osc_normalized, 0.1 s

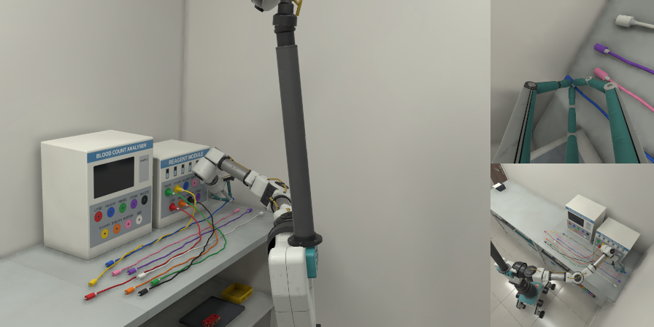R 412 -968 949, -25 -75 -62, 20 58 -79, 5, tips 0 -8 198, 8 4 199, -9 4 199. Base. Camera -2 1280 1660, 15 -96 -23, -98 -17 6

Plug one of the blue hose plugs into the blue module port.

[-0.004, 0.012, 0.010, -0.005, 0.004, 0.021, 1.00, 0.000, 0.000, 0.000, 0.000, 0.000, 0.000, 0.000, 0.000, 0.000, 0.000, 0.000, 0.000]
